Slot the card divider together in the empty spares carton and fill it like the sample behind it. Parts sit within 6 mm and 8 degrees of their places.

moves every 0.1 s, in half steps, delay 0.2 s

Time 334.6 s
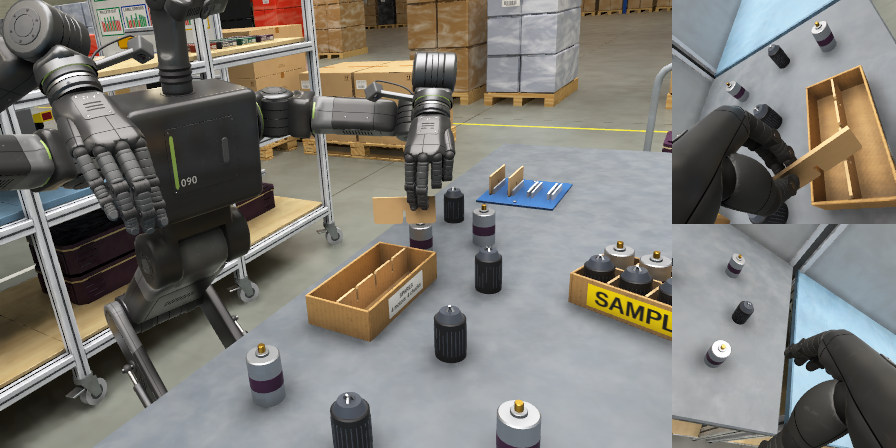C521 R435550407500600500567500425096t515488623i521606624m504606625r487607622l472604602e348537430 L523578465496600494529507595000t515461623i523447625m506448625r490458556l478458551e537564558

L455536450496528499500
L474548475496526501500
L494542494498516501500
L501520502
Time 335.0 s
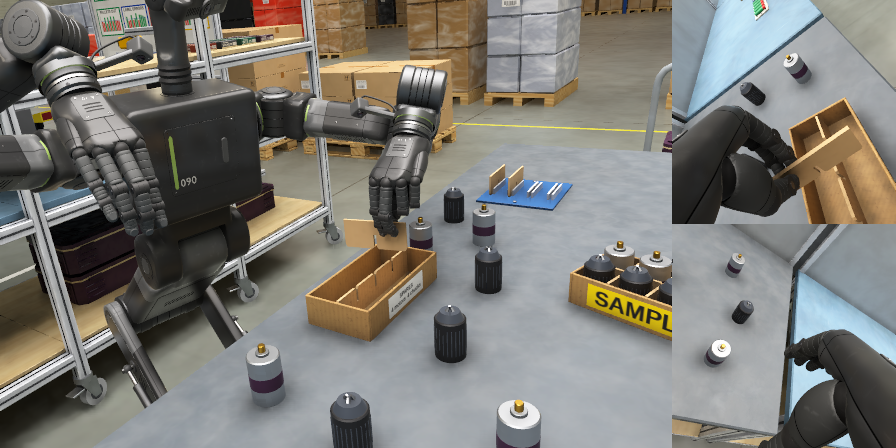C521 R435550407500600500567500425096t515488623i521606624m504606625r487607622l472604602e348537430 L511584451496600493550508586000t515461623i523447625m506448625r490458556l478458551e532567545

Lt500484494i499507497r500499499
hold
L499498503
hold
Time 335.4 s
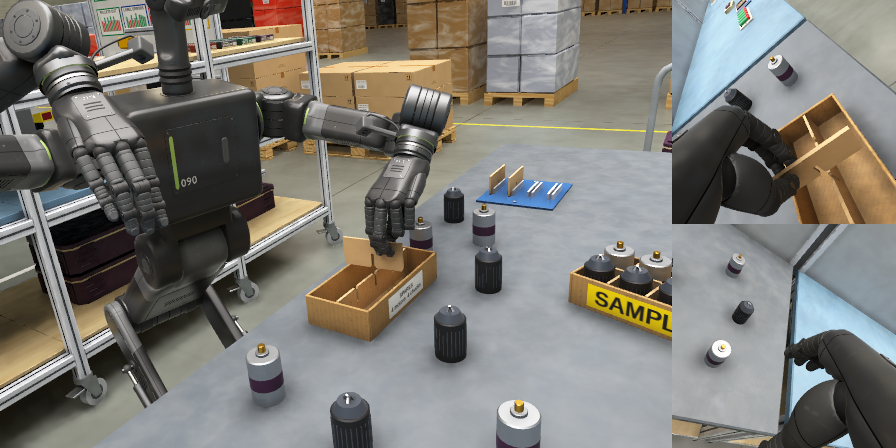C521 R435550407500600500567500425096t515488623i521606624m504606625r487607622l472604602e348537430 L511588451495600493554508584000t515461623i523447625m506448625r490458556l478458551e531569545

hold
L502498506
L502500506
hold
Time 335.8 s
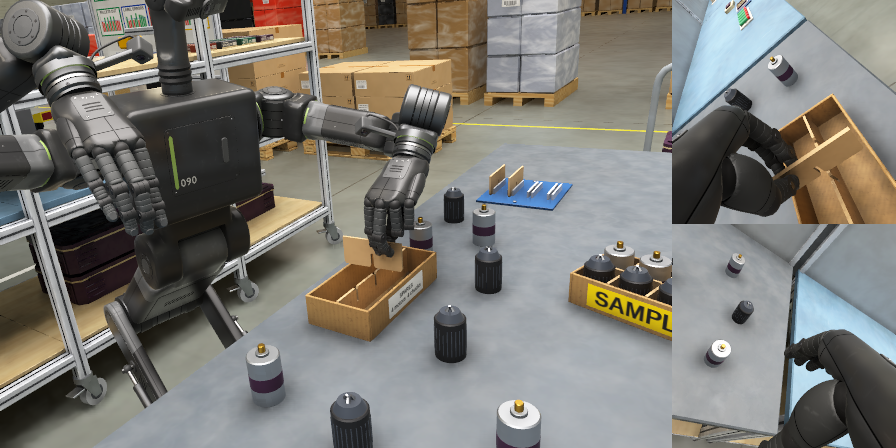C521 R435550407500600500567500425096t515488623i521606624m504606625r487607622l472604602e348537430 L511588451495600493554508584000t515461623i524447625m506448625r490457556l478458551e531569545

hold
hold
L499502503502506499500
L497506503502512499500
L497506503502510499500
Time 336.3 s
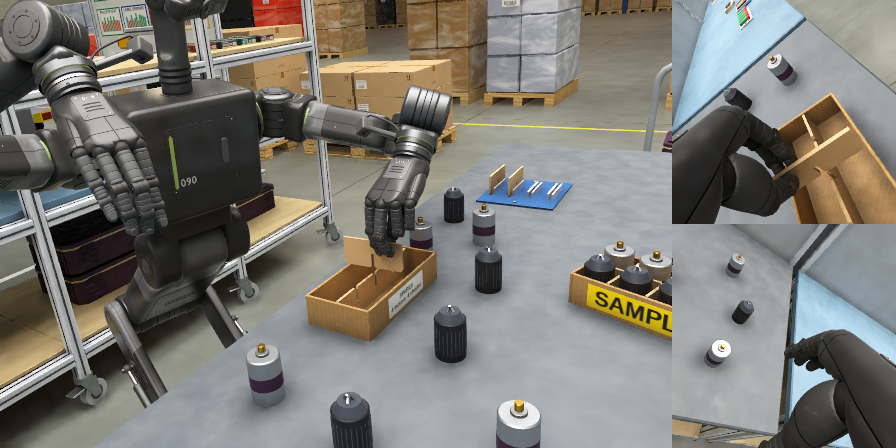C521 R435550407500600500567500425096t515488623i521606624m504606625r487607622l472604602e348537430 L511589451495600493554508584000t515461623i524447625m506448625r490457556l478458551e531569545

L499504503
L501504502
L501508504
L501514504
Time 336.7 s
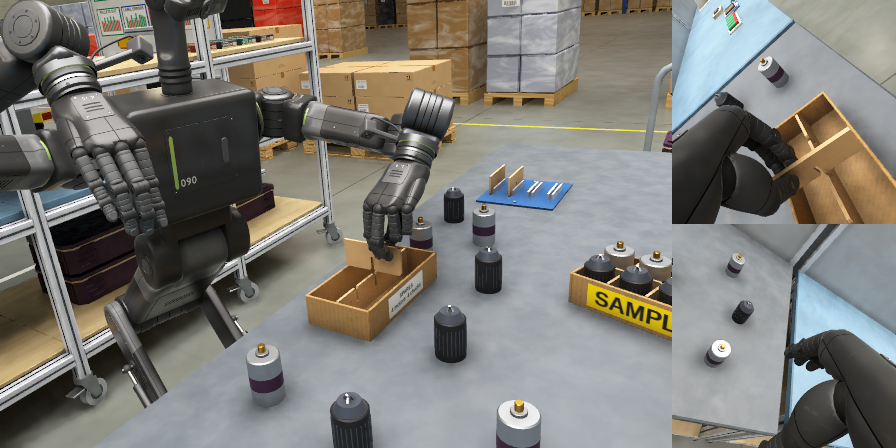C521 R435550407500600500567500425096t515488623i521606624m504606625r487607622l472604602e348537430 L510590451495600495559507581000t515461623i524447625m506448625r490457556l478458551e531570544

L501518504
L499522503
L499524503
L501524502e501508504
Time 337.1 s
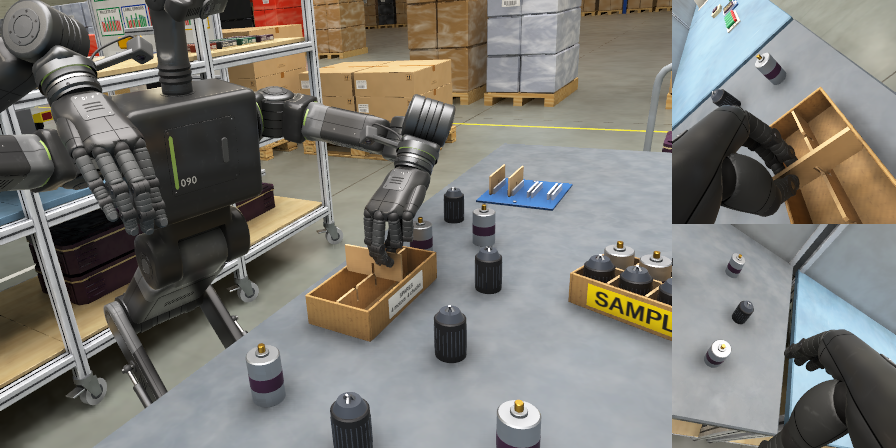C521 R435550407500600500567500425096t515488623i521606624m504606625r487607622l472604602e348537430 L511593451495600495559507581000t515461623i524447625m506448625r490457556l478458551e530571544

L501526504e502508506
L501526502
L499522503
L499512503
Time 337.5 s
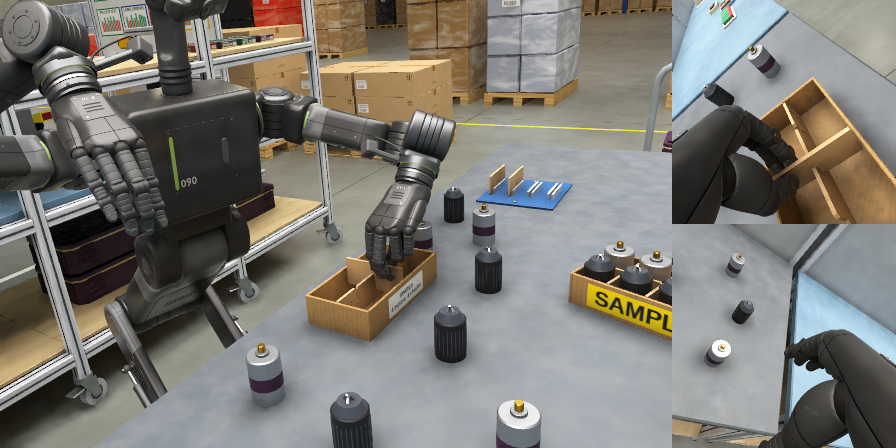C521 R435550407500600500567500425096t515488623i521606624m504606625r487607622l472604602e348537430 L511599451495600495559507581000t515461623i524447625m506448625r490457556l478458551e531574545

hold
hold
L499500503t500488496i499505498m499506497
L499502503t500496499i500502499m500502499
Lt500501500i500499500m500499500
